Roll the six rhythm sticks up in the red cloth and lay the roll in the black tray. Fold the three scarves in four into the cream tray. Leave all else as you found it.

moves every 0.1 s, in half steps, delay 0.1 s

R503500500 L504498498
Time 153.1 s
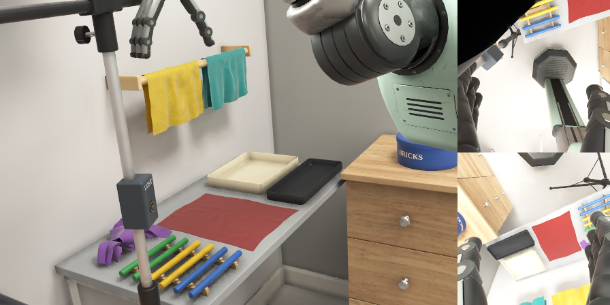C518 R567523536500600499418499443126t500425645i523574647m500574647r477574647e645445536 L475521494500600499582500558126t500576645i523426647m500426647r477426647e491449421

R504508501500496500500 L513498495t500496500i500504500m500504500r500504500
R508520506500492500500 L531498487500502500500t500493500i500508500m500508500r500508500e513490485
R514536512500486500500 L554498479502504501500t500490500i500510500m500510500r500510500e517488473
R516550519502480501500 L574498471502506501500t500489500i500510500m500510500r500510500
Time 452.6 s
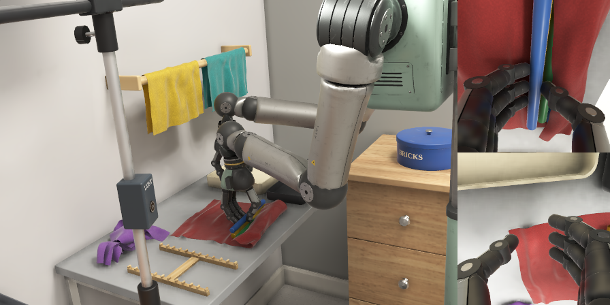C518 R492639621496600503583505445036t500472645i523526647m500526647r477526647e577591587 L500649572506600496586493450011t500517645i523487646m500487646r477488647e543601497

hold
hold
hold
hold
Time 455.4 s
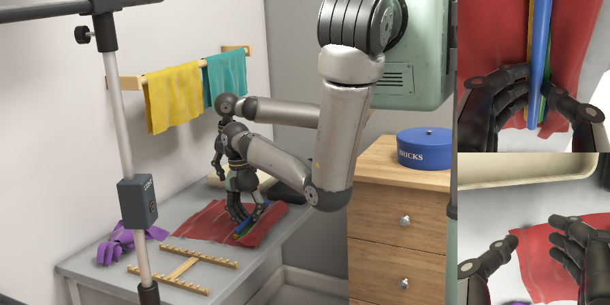C518 R492639621496600503583505445036t500472645i523526647m500526647r477526647e577591587 L503649570506600496587493450011t500516645i523487646m500487646r477488647e545602494

hold
L504500498
hold
L504500498
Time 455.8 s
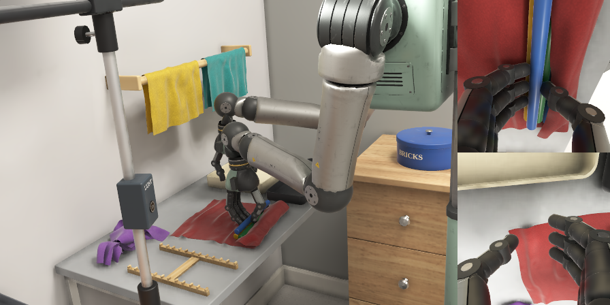C518 R492639621496600503583505445036t500472645i523526647m500526647r477526647e577591587 L503649569506600496587493450011t500516645i523487646m500487646r477488647e545602494

hold
hold
hold
Lt500495498i500503499m500502499r500503499
Lt500499500i500501500m500501500r500501500
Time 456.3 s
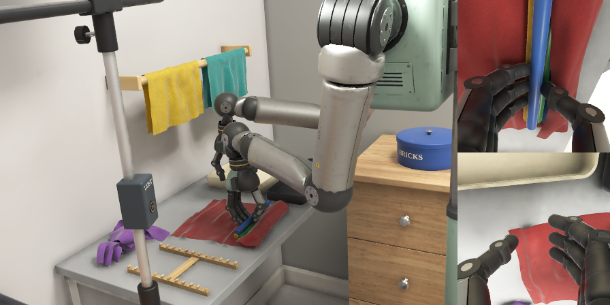C518 R492639621496600503583505445036t500472645i523526647m500526647r477526647e577591587 L503649569506600496587493450012t500517645i523487646m500487646r477488647e545602494

Lt500501500i500499500m500499500r500499500
hold
Lt500501500i500498500m500498500r500498500
L501498498
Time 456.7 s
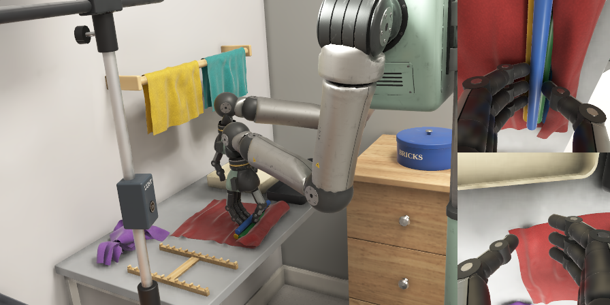C518 R492639621496600503583505445036t500472645i523526647m500526647r477526647e577591587 L503649569506600496587493450014t500518645i523486646m500486646r477487647e545602494

Lt500502500i500498500m500498500r500498500
hold
Lt500501500i500498500m500498500r500497500
Lt500499500
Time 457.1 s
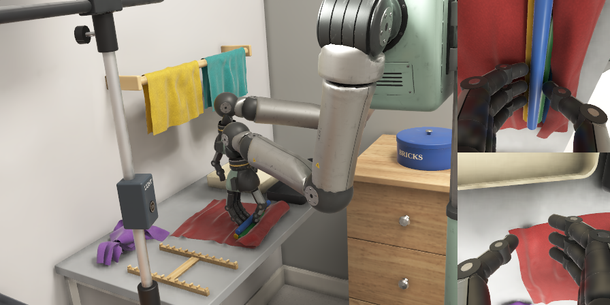C518 R492639621496600503583505445036t500472645i523526647m500526647r477526647e577591587 L503649569506600496586493450018t500520645i523484646m500484646r477485647e545602494

hold
Li500499500m500499500
hold
hold
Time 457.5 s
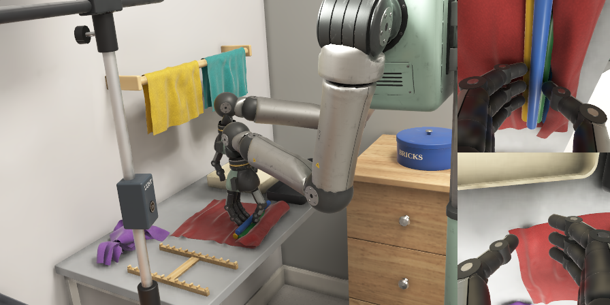C518 R492639621496600503583505445036t500472645i523526647m500526647r477526647e577591587 L503649569506600496586493450018t500519645i523483647m500483646r477483647e545602494

L500496500
L500492500
L501488498
L501486498
